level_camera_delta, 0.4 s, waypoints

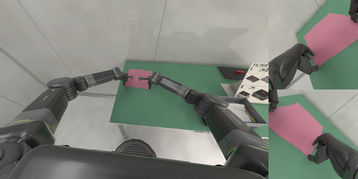R 135 611 517, 0 100 0, 7 0 100, 24, tips 15 20 124, 15 74 125, 7 44 74, -10 40 66, -21 39 59. L -78 611 553, 0 100 0, -25 0 -97, 24, tips 15 -20 124, 15 -74 125, 6 -44 74, -10 -40 66, -21 -39 59. Base. Head 6 52. Camera 634, 0 79 61, 100 0 0

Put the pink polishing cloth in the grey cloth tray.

R500509499500500500499t500500500i500500500m500500500r500500500l500500500 L500509500500500500499t500500500i500500500m500500500r500500500l499500499 B500500500 E501500
